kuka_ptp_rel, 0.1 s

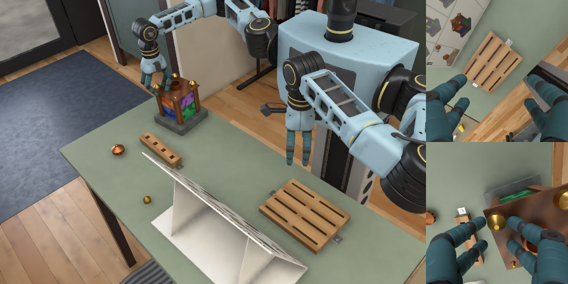R joints 79 116 -81 110 -85 87 4, 278 -550 166, 0 2 -100, -99 17 0, 28, tips 19 -22 131, 19 22 131, -19 21 131, -19 -21 131. L joints 98 29 -75 135 -71 98 -33, 252 51 251, 0 0 -100, -78 -63 0, 79, tips 19 48 131, 19 -48 131, -19 -48 131, -19 48 131. Torso joints 730. Base. Camera 802 453 895, -43 -60 -67, -75 65 -10

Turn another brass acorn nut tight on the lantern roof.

R: GRIP(17.6)
L: GRIP(79.7)
